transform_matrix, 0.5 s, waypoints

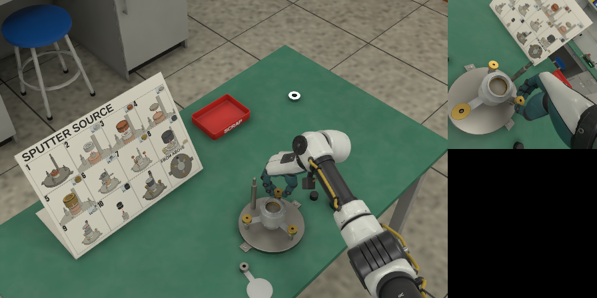R 570 -494 67, 0 0 -100, 91 42 0, 16, tips 16 31 124, 24 61 125, 5 63 125, -10 42 56, -22 41 51. Base. Camera 38 185 1166, 49 -45 -74, -68 -73 -1
matrix: -0.417 0.909 -0.001 0.570 0.909 0.417 0.002 -0.494 0.002 0.000 -1.000 0.067; gripper: 0.016; thumb: 0.016 0.031 0.124; index: 0.024 0.061 0.125; middle: 0.005 0.063 0.125; ring: -0.010 0.042 0.056; little: -0.022 0.041 0.051
base: 0.000 0.000 0.000

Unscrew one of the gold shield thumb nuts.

matrix: -0.417 0.909 -0.004 0.570 0.909 0.417 0.002 -0.494 0.004 -0.002 -1.000 0.066; gripper: 0.030; thumb: 0.016 0.024 0.124; index: 0.024 0.069 0.125; middle: 0.005 0.069 0.126; ring: -0.010 0.042 0.060; little: -0.022 0.040 0.055
